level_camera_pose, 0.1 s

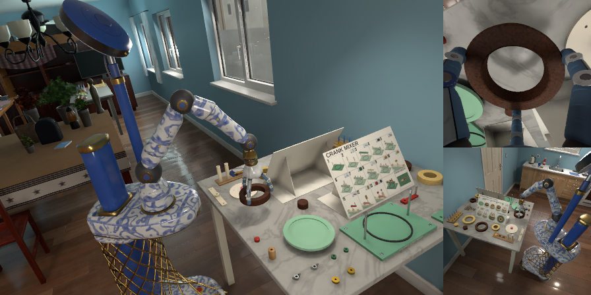R 36 757 1129, 0 100 0, 42 -1 91, 138, tips 0 -83 145, 66 36 148, -65 36 148. Base. Camera 876, -7 41 91, 99 16 0
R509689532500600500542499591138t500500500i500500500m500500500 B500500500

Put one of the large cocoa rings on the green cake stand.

R509689532500600500542499591123t500505502i491495503m509496502 B505490507
